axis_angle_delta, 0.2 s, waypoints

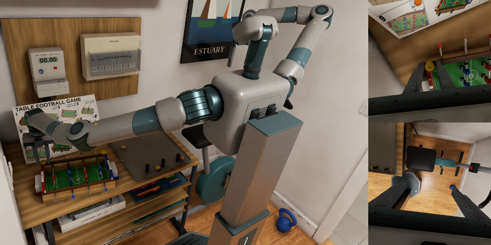R 462 -386 1377, 0 0 -100, 0 -100 0, 128. L 613 670 920, 0 -1 -100, -23 -97 1, 35. Base. Camera -569 806 1903, 65 -54 -53, -57 -81 14

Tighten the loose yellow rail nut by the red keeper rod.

right position: 0.0 0.0 0.0; rotation: 0.36 -0.93 -0.01 0.1
left position: 0.1 0.0 0.0; rotation: 0.30 -0.42 -0.86 0.1; gripper: 0.0
base: 0.0 0.0 0.0
